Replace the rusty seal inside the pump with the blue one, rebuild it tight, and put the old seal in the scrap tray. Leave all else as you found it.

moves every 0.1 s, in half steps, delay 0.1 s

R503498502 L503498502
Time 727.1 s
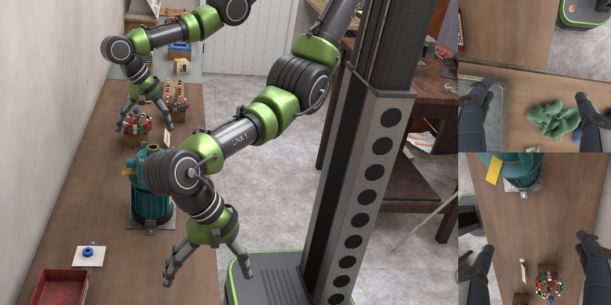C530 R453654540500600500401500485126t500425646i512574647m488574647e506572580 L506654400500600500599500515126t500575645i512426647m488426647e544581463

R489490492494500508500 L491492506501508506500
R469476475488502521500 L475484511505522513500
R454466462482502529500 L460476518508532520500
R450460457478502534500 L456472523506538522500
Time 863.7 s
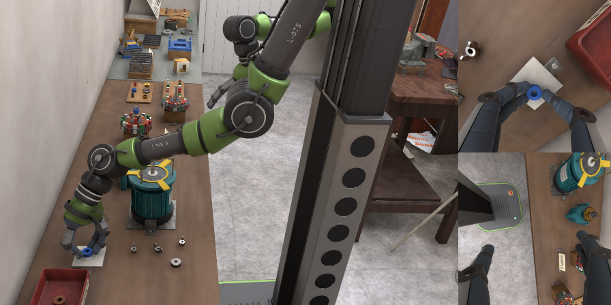C530 R517641552474595485405472490126t500425646i512574647m488574647e588575603 L433695453500600500428500430018t500519646i512484647m488484647e520596461

L503486500t500487494i500509496m500510496
L503464500t500488495
L500428500i500509497
L503398500500502500500
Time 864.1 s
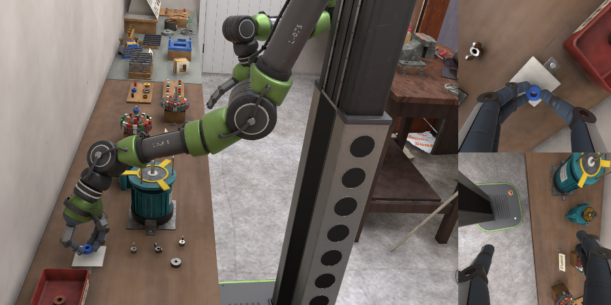C530 R517641552474595485405472490126t500425646i512574647m488574647e588575603 L433691453500600500428500430015t500517644i512485646m488485646e522597461

L502378501
L503374500500504500500
L503374500
L502374501501504498500
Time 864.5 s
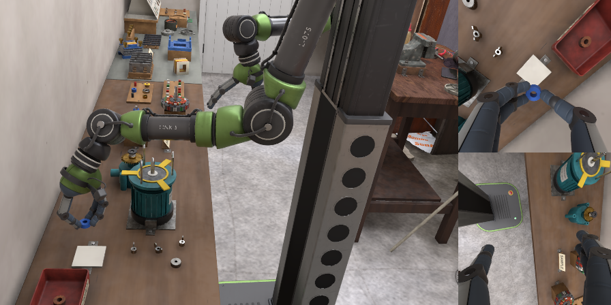C530 R517641552474595485405472490126t500425646i512574647m488574647e588575603 L433670453499600500427499432015t500517644i512485646m488485646e530599461

L507376510501504498500
L518382523
L535400547500504500500
L552422569500504500500
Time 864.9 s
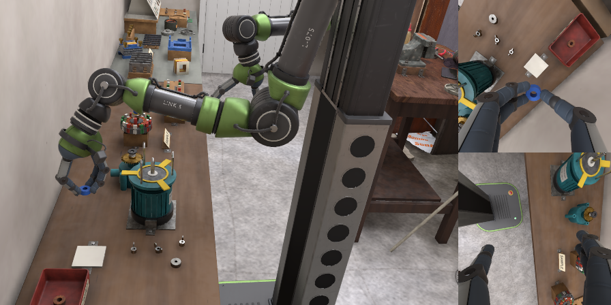C530 R517641552474595485405472490126t500425646i512574647m488574647e588575603 L435648456499600500426500433015t500517644i512485646m488485646e534600461

L566452586498504499500
L572476596500504497500
L574492599501504498500
L574498602
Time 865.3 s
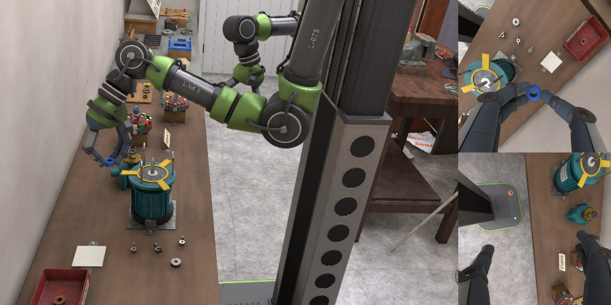C530 R517641552474595485405472490126t500425646i512574647m488574647e588575603 L446639472499600499424499435015t500517644i512485646m488485646e541600462

L576502601501504498500
L572504598
L565514588
L554524573500502500500
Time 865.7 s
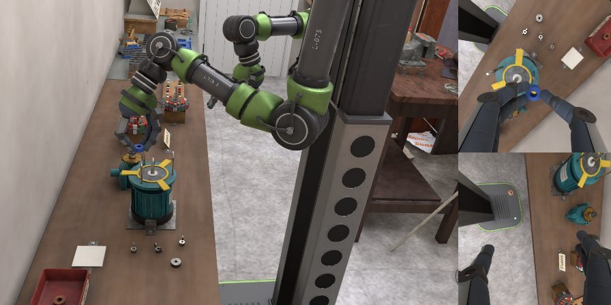C530 R517641552474595485405472490126t500425646i512574647m488574647e588575603 L460640490500600500423499437015t500517644i512485646m488485646e547601461

L533532546
L516534519
L505524503
L501512498
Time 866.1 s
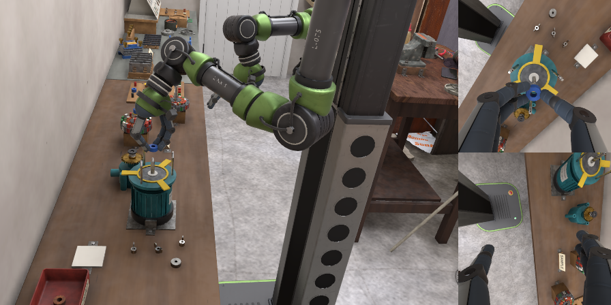C530 R517641552474595485405472490126t500425646i512574647m488574647e588575603 L465645498499600499422499437015t500517644i512485646m488485646e549601460

L500504500503500500500
L500500500
hold
L501500498
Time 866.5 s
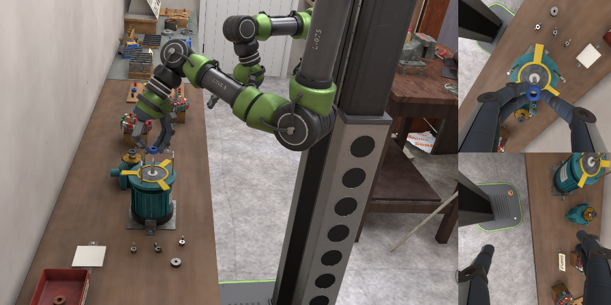C530 R517641552474595485405472490126t500425646i512574647m488574647e588575603 L465646498500600500422500437015t500517644i512485646m488485646e549601460

L500508497
L500516497
L500520497t500490497m500511496
L501520498
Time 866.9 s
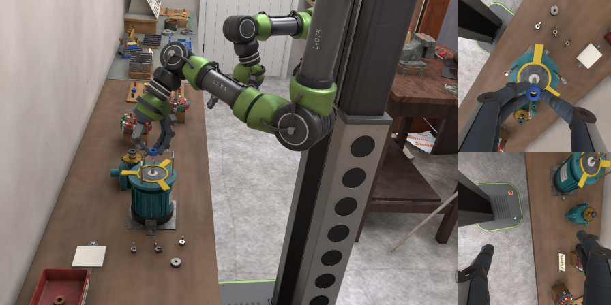C530 R517641552474595485405472490126t500425646i512574647m488574647e588575603 L465648498500600500422500437015t500517644i512485646m488485646e549601460

L501518498
L501516498
L501510498
L501506498
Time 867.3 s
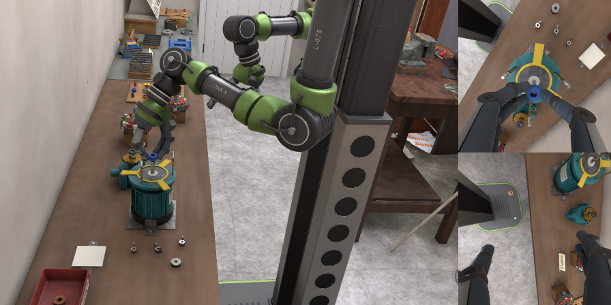C530 R517641552474595485405472490126t500425646i512574647m488574647e588575603 L465651498500600500422500437015t500517645i512485646m488485646e550601459

hold
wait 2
Lt500481492i500515494m500517493
L501502498t500470484i500524489m500525488
L501506498t500469482i500525487m500527486
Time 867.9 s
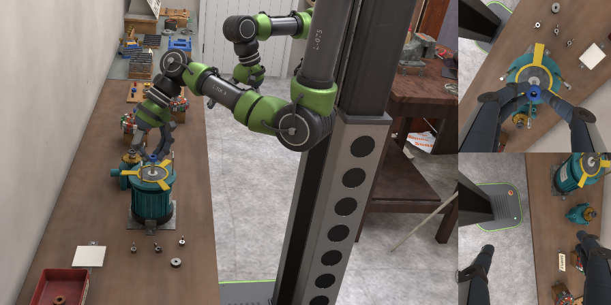C530 R517641552474595485405472490126t500425646i512574647m488574647e588575603 L465652498500600500422500437015t500517645i512485646m488485646e550601459

L501510498
L500510500i500523488
L500512500t500471484m500528486
L500512500
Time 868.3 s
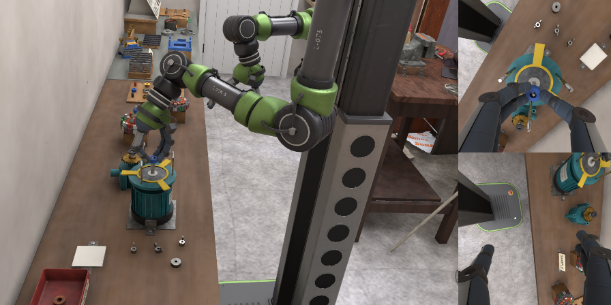C530 R517641552474595485405472490126t500425646i512574647m488574647e588575603 L465653498500600500422500437013t500515644i512487645m488485646e550601459

L501512498
L501510498
hold
hold
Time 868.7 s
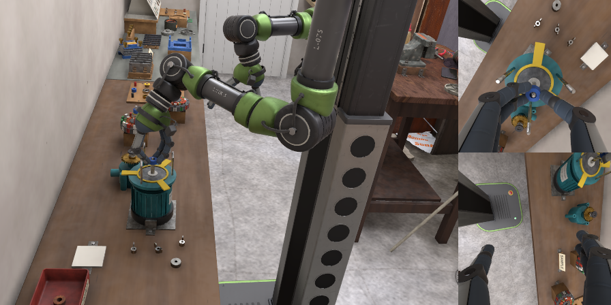C530 R517641552474595485405472490126t500425646i512574647m488574647e588575603 L465654498499600500422500437013t500515644i512487645m488485646e550601459

hold
L501512498
L501520498
L501526498
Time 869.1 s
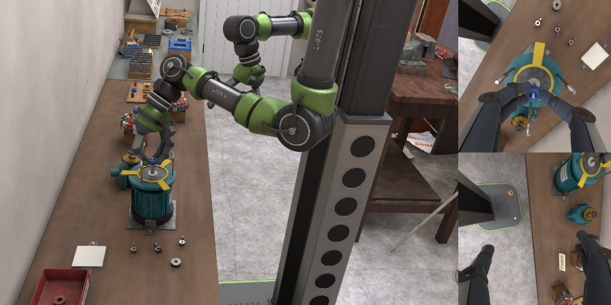C530 R517641552474595485405472490126t500425646i512574647m488574647e588575603 L465655498499600500422500437013t500515644i512487645m488485646e550601459

L501530498
L503530500
L503530500i500523489m500529485
L503530500
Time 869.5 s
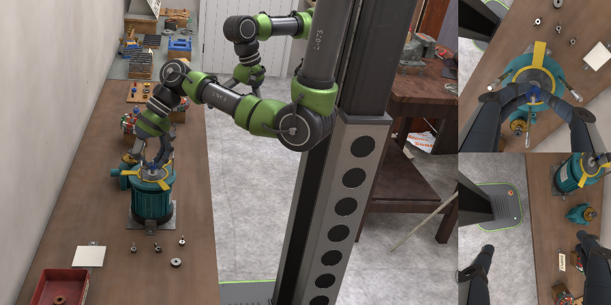C530 R517641552474595485405472490126t500425646i512574647m488574647e588575603 L465659498499600500422500437013t500515644i512487645m488485646e550601459

L503528500
L503522500
hold
hold
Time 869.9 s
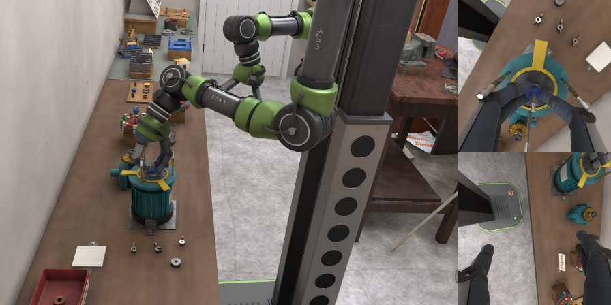C530 R517641552474595485405472490126t500425646i512574647m488574647e588575603 L465662498499600500422500437013t500516644i512487645m488485646e550601459

hold
L501504498t500485494i500512496m500515494
L501498498t500499500i500501500m500501500
L500490500t500501500i500499500m500499500
L498484499t500501500i500499500m500499500
L498478499i500500499
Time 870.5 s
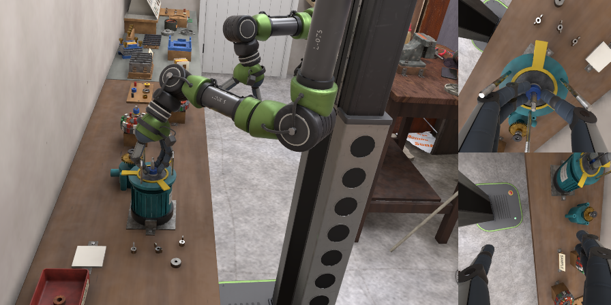C530 R517641552474595485405472490126t500425646i512574647m488574647e588575603 L465661498500600500422500437017t500518644i512485646m488483647e550601459

L498476499500502500500
L501484498t500499500i500498500m500499500
Lt500501501i500497501m500498500
Lt500502501i500496501
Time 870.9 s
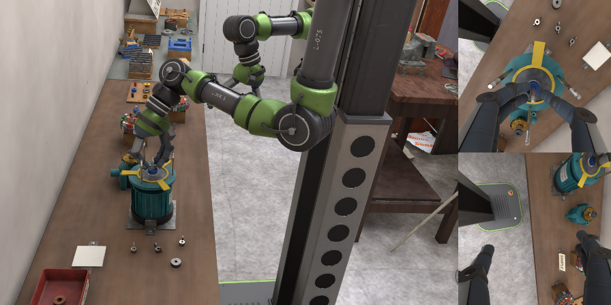C530 R517641552474595485405472490126t500425646i512574647m488574647e588575603 L465657498500600500421500438017t500518644i512484645m488482647e550601459

hold
hold
Lt500496500i500504500m500505500
hold
Lm500505500
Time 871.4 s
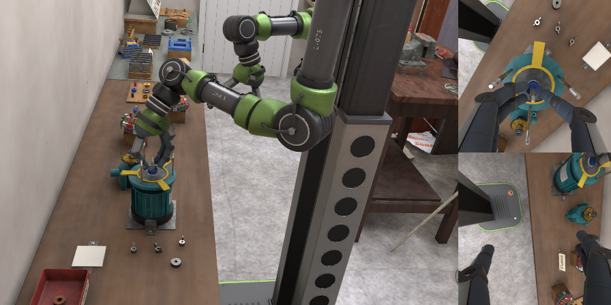C530 R517641552474595485405472490126t500425646i512574647m488574647e588575603 L465657498500600500421500438017t500517645i512483646m488483647e550601459

Li500501500m500501500
Lt500493498i500505499m500506498
Lt500498500i500502500m500502500
Lt500494497i500505498m500506498
Lt500486493i500512495m500513495
